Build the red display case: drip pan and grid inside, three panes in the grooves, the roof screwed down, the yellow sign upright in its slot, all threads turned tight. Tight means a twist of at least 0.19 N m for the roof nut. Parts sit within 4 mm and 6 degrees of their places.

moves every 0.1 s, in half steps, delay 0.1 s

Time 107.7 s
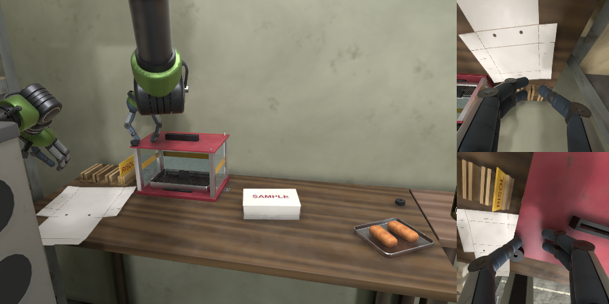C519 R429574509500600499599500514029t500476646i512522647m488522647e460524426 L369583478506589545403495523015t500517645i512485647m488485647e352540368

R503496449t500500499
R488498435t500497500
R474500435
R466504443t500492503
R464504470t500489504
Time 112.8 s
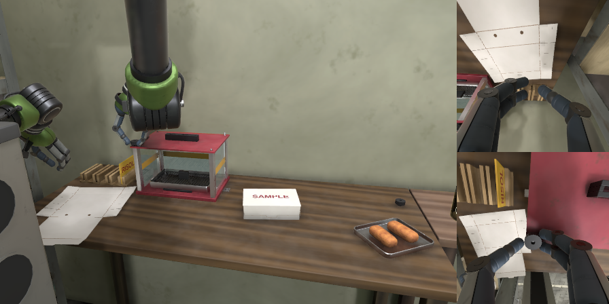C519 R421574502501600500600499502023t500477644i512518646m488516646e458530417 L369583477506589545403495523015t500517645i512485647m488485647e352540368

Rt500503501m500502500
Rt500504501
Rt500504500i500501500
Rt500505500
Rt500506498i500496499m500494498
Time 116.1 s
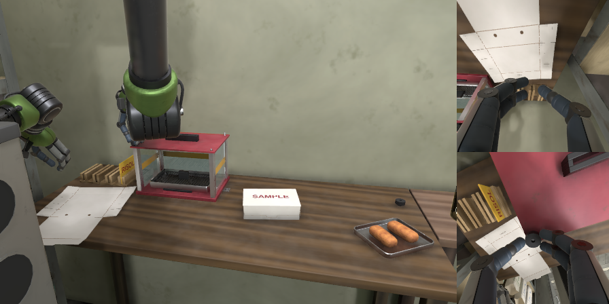C519 R421572502500600499588500452023t500479645i512519646m488519646e458533412 L370583477506589545403495523015t500517645i512485647m488485647e352540368

R527424457519482480500t500497500i500504500m500505500
R561432457535464465500t500497500
R593446461548448449500t500497500m500503500
R612456470554438440500i500502501
R621466474556432435500
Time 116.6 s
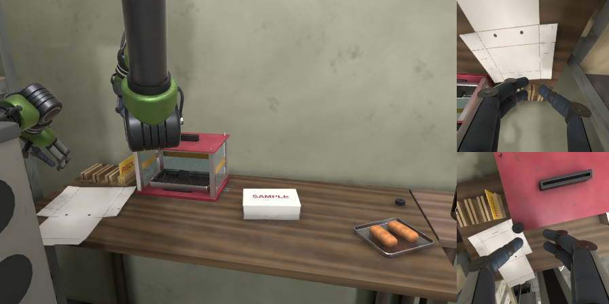C519 R429557495516597519594491468032t500475645i512524646m488524647e459538403 L369583477506589545403495523015t500517645i512485647m488485647e352540368

R626472478553430432500
R626480478546430429500
R624486478541428424500
R624492480535426423500
R625498482528426420500
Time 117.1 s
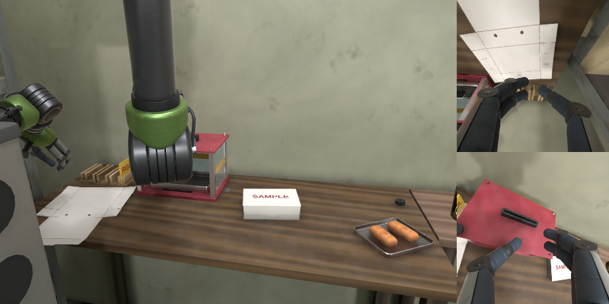C519 R460550491535562571581443510034t500474645i512525647m488525647e469545375 L370583477506589545403495523015t500517645i512485647m488485647e352540368

R625504482522426419500
R625510482516426418500
R623516482510424417500
R623522484504424418500
R623528486496424418500
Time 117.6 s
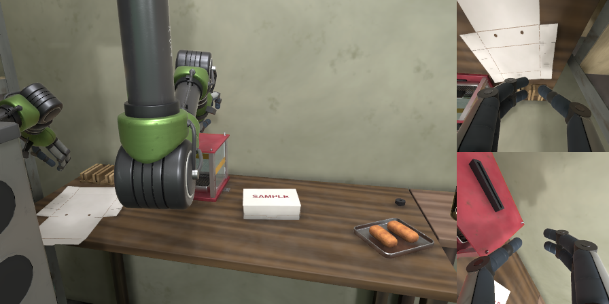C519 R484551488518535592529409529034t500474645i512525647m488525647e469545362 L370583477506589545403495523015t500517645i512485647m488485647e352540368

R624532488490424419500
R624536488484424420500
R624540488480424420500
R622546491474424421500
R620550491468424424500
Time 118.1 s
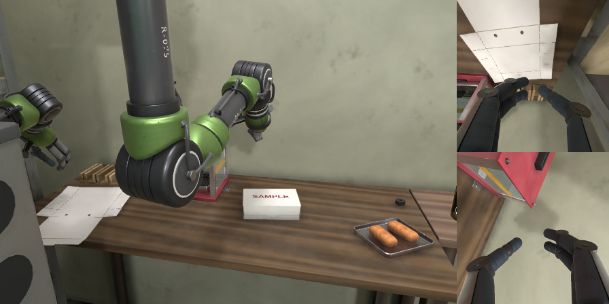C519 R514560485482543588447420528034t500474645i512525647m488525647e472545372 L370583477506589545403495523015t500517645i512485647m488485647e352540368

R618554491461426428500
R614558492457428430500
R612562492452428435500
R608566493448430438500
R605570496447430440500
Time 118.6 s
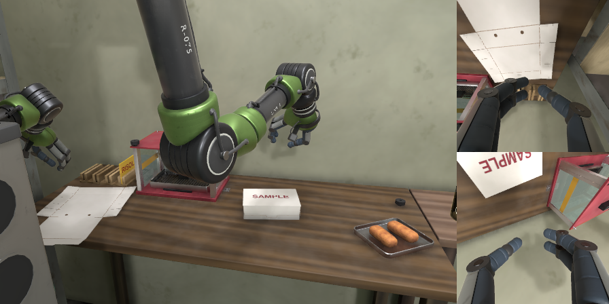C519 R537572483471575559408461505034t500474645i512525647m488525647e484542386 L370583477506589545403495523015t500517645i512485647m488485647e352540368

R601572496445432443500
R591570496448438448500
R581562496453444453500
R560548497463456464500
R542534499473470474500
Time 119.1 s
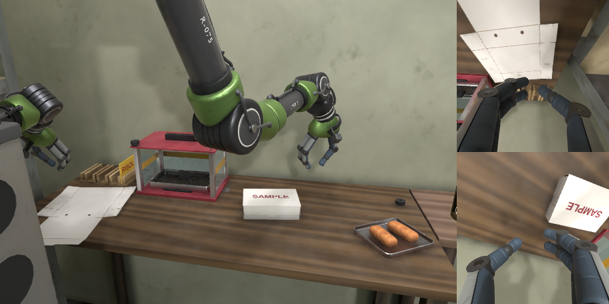C519 R561590481492599509407496463034t500474645i512525647m488525647e496535402 L370583477506589545403495523015t500517645i512485647m488485647e352540368

R522518500485484484500
R508508499495492493500
hold
hold
hold
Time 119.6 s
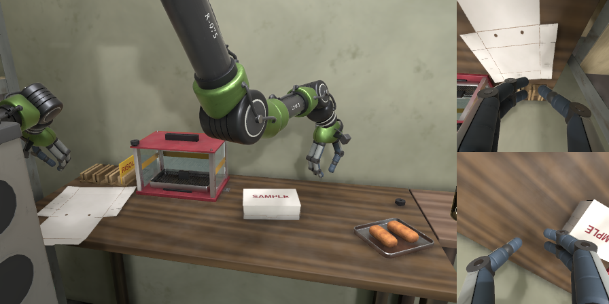C519 R565593481500600500412500453034t500474645i512525647m488525647e497533404 L370583477506589545403495523015t500517645i512485647m488485647e352540368

hold
hold
R496498501
R494498501
hold
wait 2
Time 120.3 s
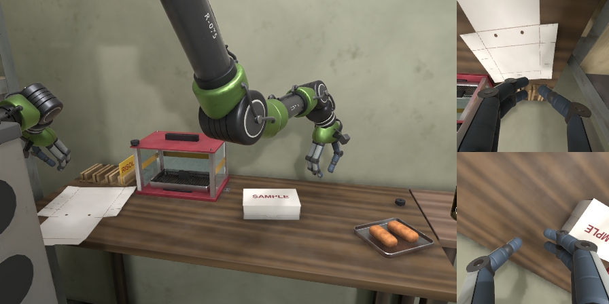C519 R565593481500600500412500453034t500474645i512525647m488525647e497533404 L370583477506589545403495523015t500517645i512485647m488485647e352540368

hold
B500493500
B500482500
B500469501
B500458501
B500449500
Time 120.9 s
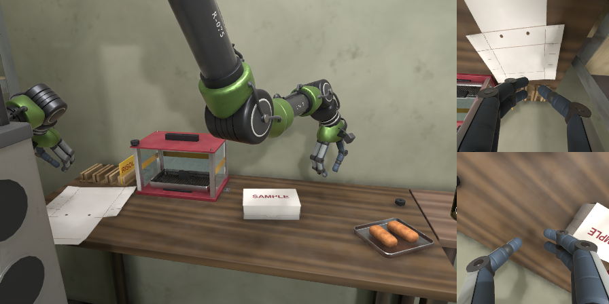C519 R570593480501600500412500453034t500474645i512525647m488525647e504533403 L375583476507589545403495523015t500517645i512485647m488485647e359540366

B500443500
B500440500
B500441501
B500445501
B500451500
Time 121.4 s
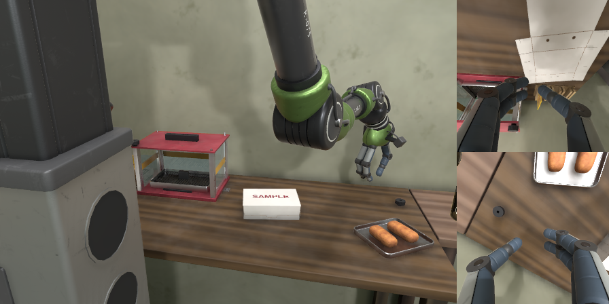C519 R601593473500600500412500453034t500474645i512525647m488525647e533533395 L406583468506589545403495523015t500517645i512485647m488485647e388540358

B500459500
B500470500
B500483500
hold
hold
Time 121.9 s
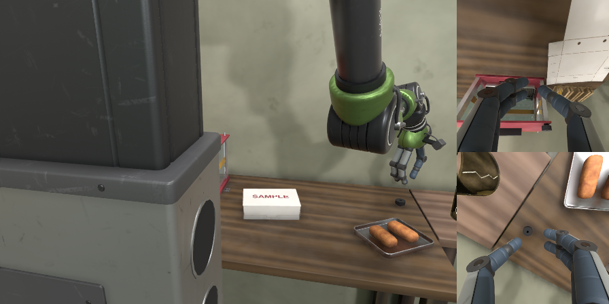C519 R620594468499600500412500453034t500474645i512525647m488525647e552534391 L425582463505589545403494523015t500517645i512485647m488485647e407540354

hold
hold
hold
hold
hold
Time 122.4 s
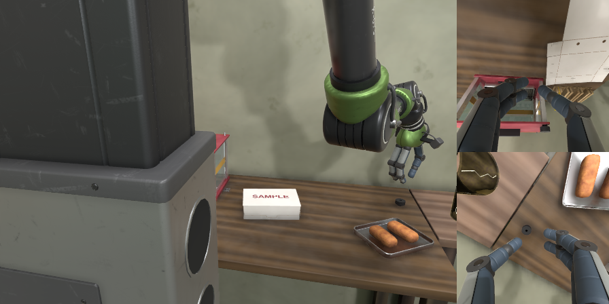C519 R619593468500600500412500453034t500474645i512525647m488525647e552533391 L424583463506589545403495523015t500517645i512485647m488485647e407540354

hold
hold
R499508504
R502524510
R505544519
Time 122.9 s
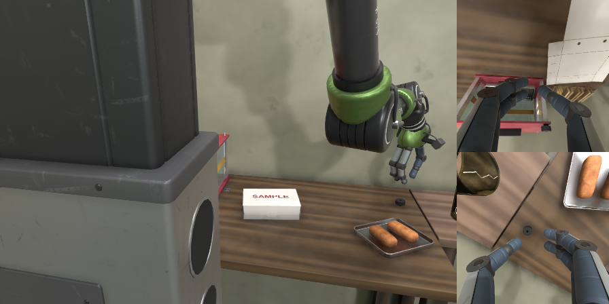C519 R619594468500600500412500453034t500474645i512525647m488525647e552533391 L424583463506589545403495523015t500517645i512485647m488485647e407540354

R506558525
R504562526
R501558518
R500552510
R501546504
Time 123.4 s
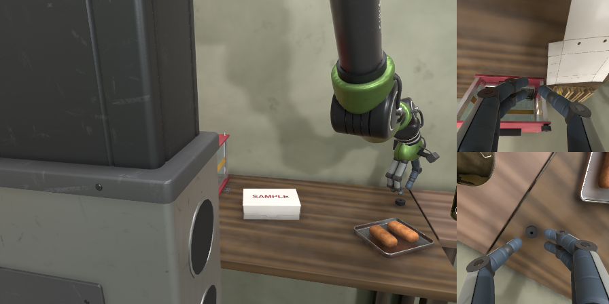C519 R621606473500600500412499453034t500474645i512525647m488525647e556529397 L424583463506589545403495523015t500517645i512485647m488485647e407540354

R500542500
R500534498t500503501i500495500m500496500
R498522498t500504501m500495500
R498510498t500504500i500494500
R498502498t500505500i500494500m500495500
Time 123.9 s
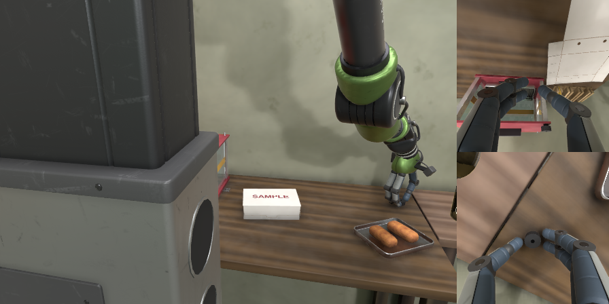C519 R621615474500600500412500453030t500476646i512522647m488523647e558525401 L424583463506589545403495523015t500517645i512485647m488485647e407540354

R497502496t500506500i500494500m500495500
Ri500494500m500495500
Rt500500499i500499500m500495500
Rt500499499m500495500
Rt500507498i500495498m500497499
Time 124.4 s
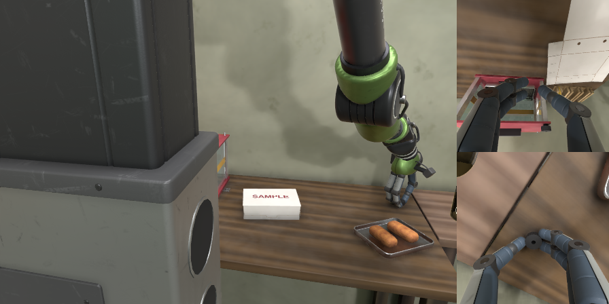C519 R621615474500600500412500453020t500480646i512518648m488517647e559525401 L424583463506589545403495523015t500517645i512485647m488485647e407540354

Rt500512497i500491497m500495498
R500496498t500513496 L500498500
R500484498 L507492507
R500468498t500510497i500491497m500494497 L519482517
R498440500t500509497m500493497 L536466534
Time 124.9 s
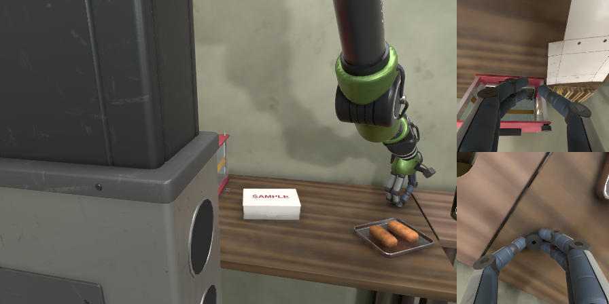C519 R621615474500600500412500453018t500482645i512518647m488516647e558526401 L425582464506589545403495523015t500517645i512485647m488485647e407541354

R492416501 L551452550498500500500
R469404509500498500500 L566440566498500498500
R444402518500494500500t500510496i500489496m500492497 L574432574
R419408526498492500500t500512496i500488496m500491497 L578428578497500496500
R408414530498490500500t500513496m500490497 L578428578495502495500
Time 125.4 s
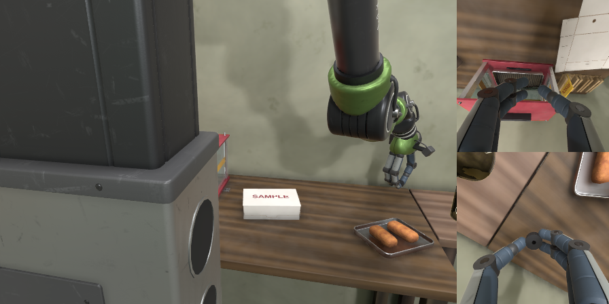C519 R617598476500600500412500452018t500482645i512517647m488516646e553531396 L436572475506589544403495523015t500517645i512485647m488485647e413544371

R400420534498490500500 L573432572495502495500
R398424534498488500500i500487496 L566438566495502495500
R394428533498488500500 L551452550
R392430533498488502500 L536464534
R390434535498490502500 L519480517500500498500
